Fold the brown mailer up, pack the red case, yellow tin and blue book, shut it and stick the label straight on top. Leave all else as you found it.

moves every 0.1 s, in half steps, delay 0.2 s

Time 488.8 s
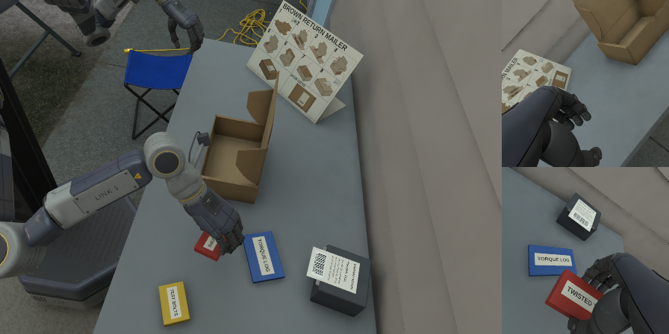C550 R509677345500600499593500463050t515516624i521581626m504581625r488581622l473578609e422653313 L475674502513599494411514543040t515481624i521426626m504425625r488425622l472423609e396684525

R464500601500486502500e533504522
R466498602502486500500e538502527
R472498603502486500500e545500532
R484498603500486500500e555496542
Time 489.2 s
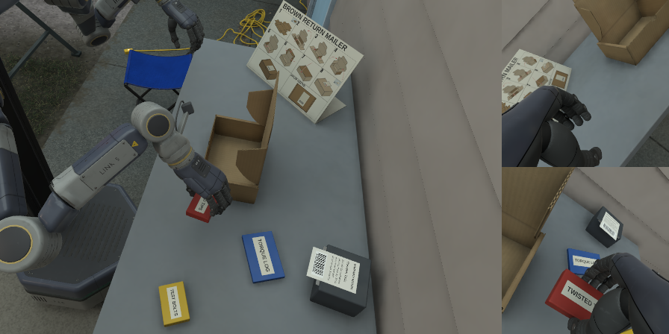C550 R503677364500600499596500470050t515516624i521581626m504581625r488581622l473578609e428655317 L475674502513599494411514543040t515481624i521426626m504425625r488425622l472423609e396684525

R502498604500488500500e563490554
R515498600500488500500e564486560
R522498595502488500500e558486561
R531498587502490500500e552486562
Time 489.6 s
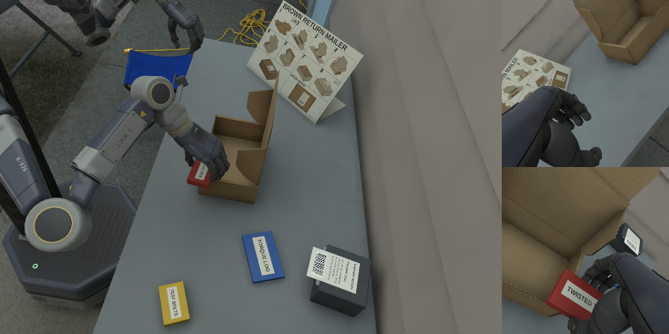C550 R500677390500600500598500481050t515516624i521581626m504581625r488581622l473578609e440654326 L475674502513599494411514543040t515481624i521426626m504425625r488425622l472423609e396684525

R541498576500494500500e546484561
R550502562500496500500e538484558
R556506551e531486552
R548522537e519498542
